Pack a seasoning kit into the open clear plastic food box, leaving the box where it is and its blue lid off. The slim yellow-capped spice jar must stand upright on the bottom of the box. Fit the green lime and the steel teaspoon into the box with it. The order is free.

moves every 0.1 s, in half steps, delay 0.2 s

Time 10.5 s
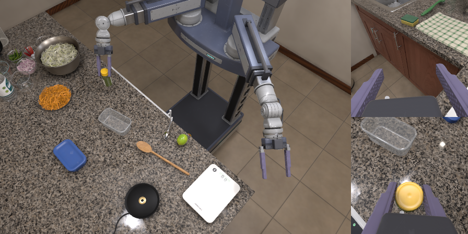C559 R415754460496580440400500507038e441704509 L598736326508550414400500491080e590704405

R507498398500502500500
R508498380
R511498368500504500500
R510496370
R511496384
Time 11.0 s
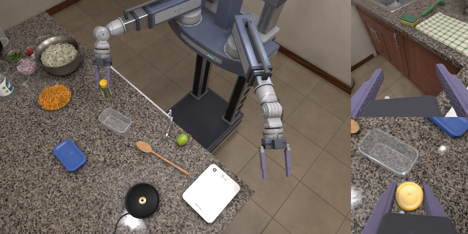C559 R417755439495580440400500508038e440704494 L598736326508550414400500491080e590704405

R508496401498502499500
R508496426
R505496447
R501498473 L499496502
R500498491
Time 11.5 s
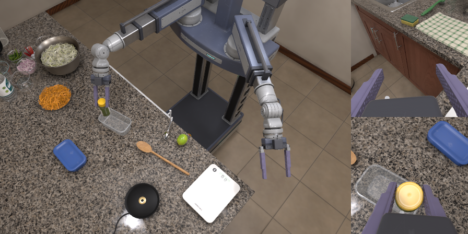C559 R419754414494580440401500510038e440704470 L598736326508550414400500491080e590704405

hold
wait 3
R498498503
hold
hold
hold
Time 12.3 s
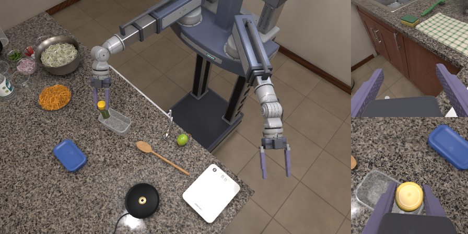C559 R419754411494580440401500510038e440704467 L598736326508550414400500491080e590704405

R499502502 L500502500
R499516502e502518501 L500514500e498518499
R500534500e501534498 L500532500e498534499
R500550500e502546497 L499548502e498546499
R500558500e501548494 L499558502e499548497
R499558502e500548496 L499558502e500548496
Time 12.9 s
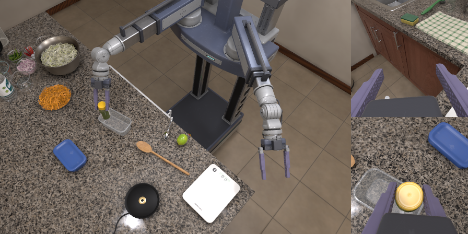C559 R419757412494580440401500510038e440707467 L598739326508550414400500491080e590707404

R499554502497500501500e499548497 L500554500e499548497
R499546502e502548504 L500544500e499548502
R500532500e503538506 L500528500e500538504
hold
hold
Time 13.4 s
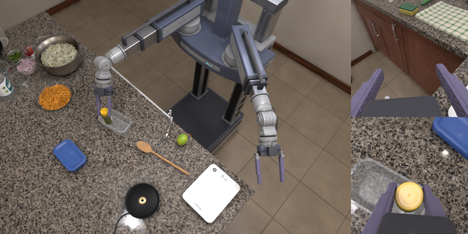C559 R419771412494580441401500510038e440720466 L598752326508551414400500491080e590720404

R499498502
L499498502
hold
R499498502500500500518
hold
hold
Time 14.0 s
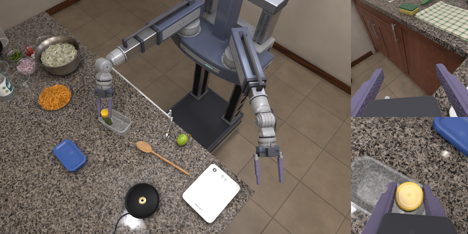C559 R419772411494580440401500510038e440722467 L598754326508550414400500491080e590722405

hold
hold
R500500500
hold
hold
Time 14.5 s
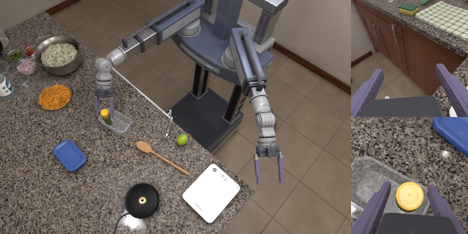C559 R419772411494580440401500510056e440722467 L598754326508550414400500491080e590722405

hold
R504496532497500501500
R514494561
R549494567497502501500
R586498542498504499480
R614500505501504498500
R624504469503504499500
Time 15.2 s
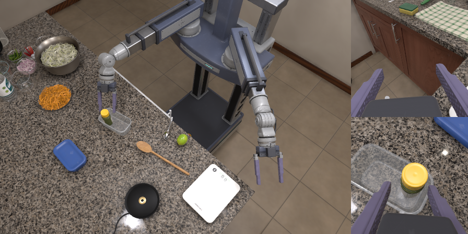C559 R423772420493579439401500511056e445722475 L597754326508550414400500491080e590722405

R623506446504504500500
R622506440504504500500 L500498500
R624506444505504499500
R626506452505504499500
R630506466504504498500
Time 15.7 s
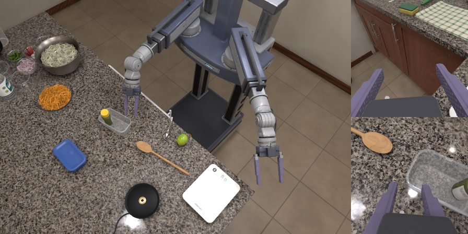C559 R453773413491581442401499515036e472722471 L598754326508550414400500491080e590722405

R630504482504504498500
R617504500504504498500
R600504514
R574502519503502499500 L497498501
R552502518
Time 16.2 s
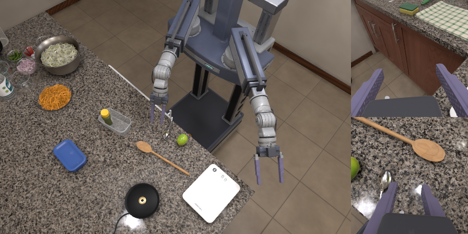C559 R484775406489583446402499519036e498722464 L598754326508550414400500490080e590722405

R529500510
hold
hold
R497500501
hold
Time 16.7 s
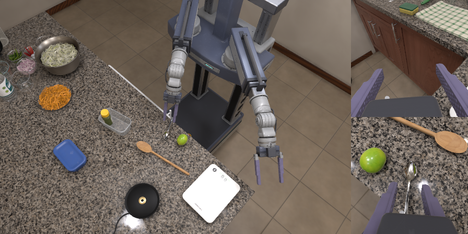C559 R497775408489584447402499520036e508722466 L598754326508550414400500491080e590722404

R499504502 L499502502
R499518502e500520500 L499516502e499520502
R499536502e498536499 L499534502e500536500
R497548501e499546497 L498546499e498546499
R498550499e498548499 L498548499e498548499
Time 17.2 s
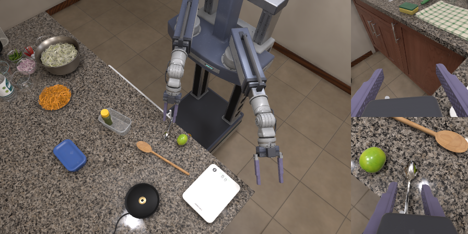C559 R496776409489584447402499520036e507724466 L598755326508550414400500491080e590724405

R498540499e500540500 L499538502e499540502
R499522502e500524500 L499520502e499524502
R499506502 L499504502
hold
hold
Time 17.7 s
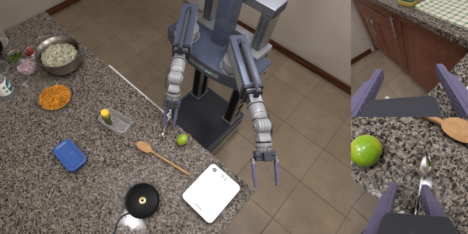C559 R496787408489584447402499520036e507734466 L598765326508550414400500491080e590734405

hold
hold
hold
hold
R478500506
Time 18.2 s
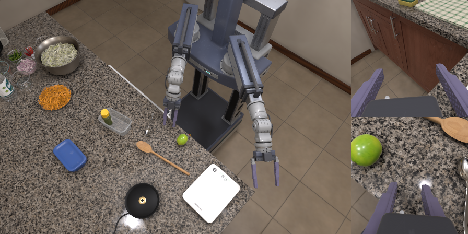C559 R496787408489584447402499520036e507734466 L598765326508550414400500491080e590734405

R456500512
R433500517499502497500
R419500521
R412504521503502499500
R416508519507502499488
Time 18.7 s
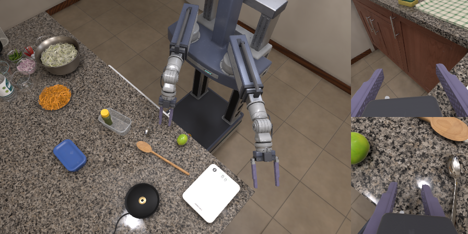C559 R489787410489584447402500520036e502734468 L598765326508550414400500491080e590734405

R438518508515502497500
R462524499524502495480
R481522494523502497500
R492516493517500498500
R498508499510500499500
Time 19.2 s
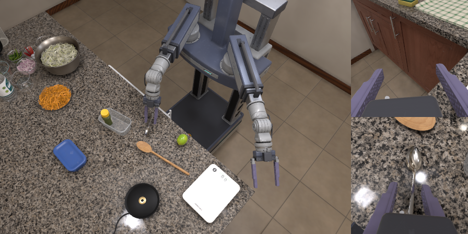C559 R472790414491589456402501521036e487734464 L598765326508550414400500491080e590734405

hold
hold
R500498500500500500484
hold
hold
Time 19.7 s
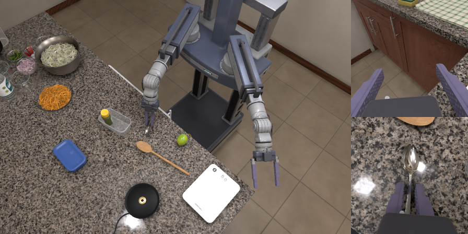C559 R471792413492593464402500522016e485734459 L598765326508550414400500491080e590734405

hold
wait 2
R499496502 L499494502
R499484502e499486502 L499484502e499486502
R499468502e499470502 L499468502e498470499
R497452501e501458503 L499452502e499458502
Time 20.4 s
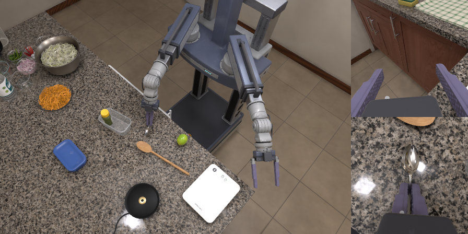C559 R471792413492593464402500522005e485734459 L598765326508550414400500491080e590734405

R497440501e501452507 L497440501e498452503
R500436500e501452510 L498434499e498452503
R500438500e502452508 L500438500e498452503
R500440500503500499500e500452504 L499442502e499452502
R499442502e499452502 L499446502e499452502
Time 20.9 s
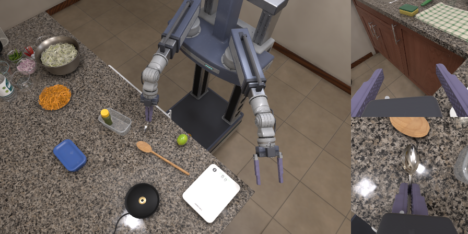C559 R471780413492592462402500522005e485724460 L598753326508549413400500491080e590724405

R499440502e501452503 L499444502e499452502
R499440502e501452503 L500444500e500452500
R499446502e499452497 L500448500e498452499
R499460502e498458492 L497462501e500458496
R498478499
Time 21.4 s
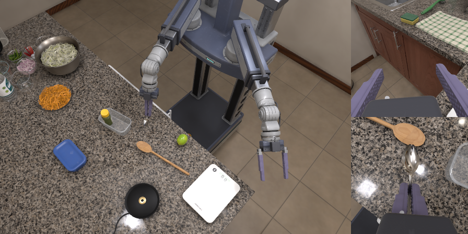C559 R471767413492592462402500522005e486711460 L598740326508549413400500491080e590711405

hold
L500500500
hold
R499498502
hold
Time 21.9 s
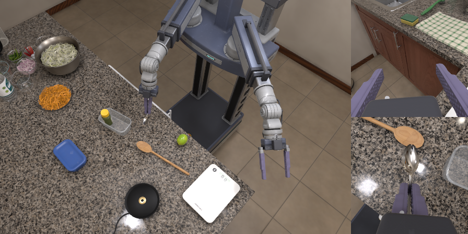C559 R471764413492593463402500522005e485706459 L598737326508550414400500491080e590706405

R492500502501494498500
R480502502504482500500
R465504501507470499500
R453506501510458499500
R445508503512452500500
R442508504513450501500
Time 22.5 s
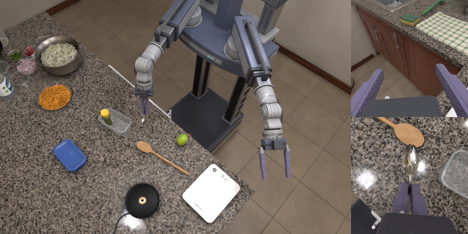C559 R466765413498594466400500507005e480706458 L598737326508550414400500491080e590706404

R441506503514452503500
R441506503513450505500
R441506503513450505500
R442506504510450506500 L499498502
R441506503510450506500
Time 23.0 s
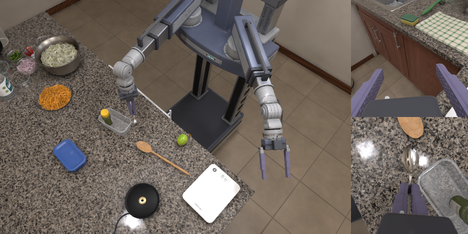C559 R452766414508597478407500464005e462705449 L598737326508550414400500491080e590705404

R440504505509450508500
R442504504509454508500
R450504504508460507500
R460502502507466508500
R469502501503474506500
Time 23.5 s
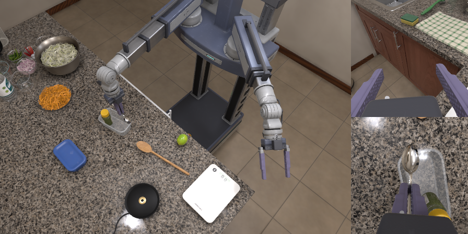C559 R438768414509599491429500429005e447705441 L598737326508550414400500491080e590705404

R480500502502484504500
hold
hold
hold
R500504500 L499502502
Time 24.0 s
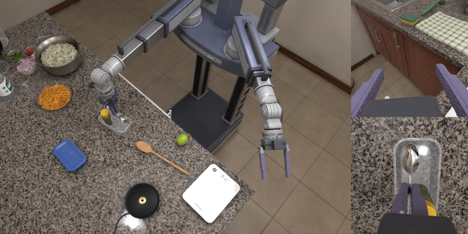C559 R432768415507600495441500419005e442705438 L598737326508550414400500491080e590705404

R500516500e500518500 L499514502e499518502
R500534500e500534500 L499532502e500534500
R499548502e500544500 L500546500e499544497
R499558502e501550498 L500556500e500550496
R499560502e501548498 L499558502e500548496
R500558500e501548498 L499554502e499548497
